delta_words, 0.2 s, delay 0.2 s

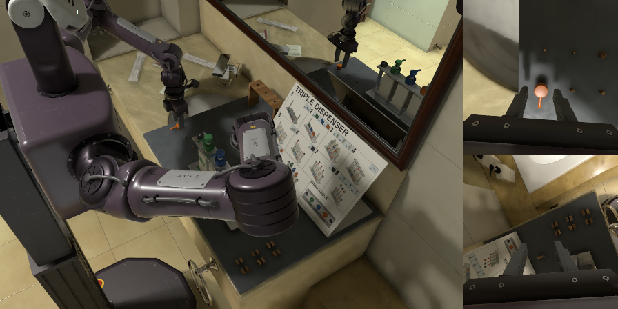R 131 850 589, 30 95 -5, -94 29 -18, 46. L -194 1031 1123, 0 100 0, 50 -1 -86, 42. Base. Camera 1080, 1 73 68, 100 -1 0

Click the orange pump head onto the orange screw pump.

R right 0 L down 20 near 1 tipaway 0 B500500500
